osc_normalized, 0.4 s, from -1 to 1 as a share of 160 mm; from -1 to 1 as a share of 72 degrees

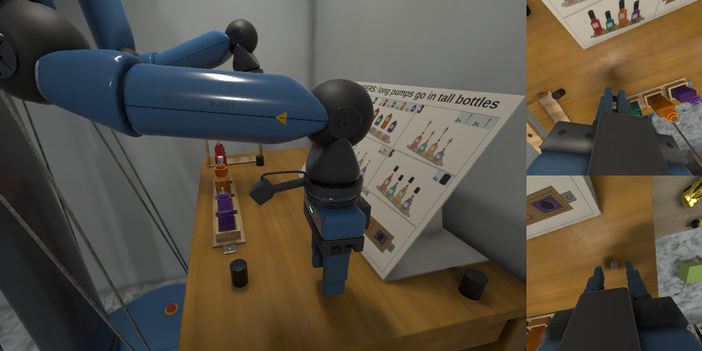R 468 -303 38, 0 0 -100, -10 -100 0, 41. L 444 62 155, 14 -8 -99, -52 -85 0, 12. Base. Camera 342 -562 315, 14 91 -40, 98 -18 -5

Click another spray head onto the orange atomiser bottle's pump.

[0.000, 0.000, 0.000, 0.000, 0.000, 0.000, 0.13, -0.438, -0.420, 0.192, -0.001, 0.000, 0.023, 1.00, 0.000, 0.000, 0.000]
